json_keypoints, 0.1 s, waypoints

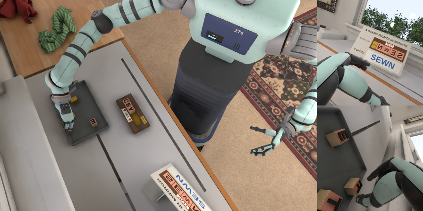R 639 -402 833, 39 -20 -90, 52 85 4, 22, tips 12 15 105, 12 63 105, 6 37 62. L 328 273 882, 33 -87 -36, -94 -33 -9, 81, tips 13 10 103, 18 -89 104, 3 -89 105. Base. Camera 731 44 1673, -39 -18 -90, -49 87 4
{"right": {"points": [591.8, -378.1, 941.1, 627.9, -419.9, 832.5, 649.6, -384.0, 834.0], "thumb": [12.4, 15.3, 104.8], "index": [12.4, 63.2, 105.4], "middle": [5.5, 36.6, 61.8]}, "left": {"points": [288.4, 377.1, 925.3, 281.1, 256.1, 878.0, 375.8, 288.9, 886.6], "thumb": [12.7, 10.3, 103.3], "index": [17.8, -89.0, 104.3], "middle": [3.4, -89.5, 105.3]}, "base": [0.0, 0.0, 0.000]}

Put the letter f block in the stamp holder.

{"right": {"points": [592.0, -377.6, 924.3, 627.9, -419.6, 815.8, 649.7, -384.1, 817.2], "thumb": [12.5, 15.3, 104.9], "index": [12.8, 63.0, 105.4], "middle": [5.5, 36.6, 60.9]}, "left": {"points": [288.2, 377.9, 924.8, 281.1, 256.9, 877.4, 375.8, 289.7, 886.3]}, "base": [0.2, 1.0, 0.001]}
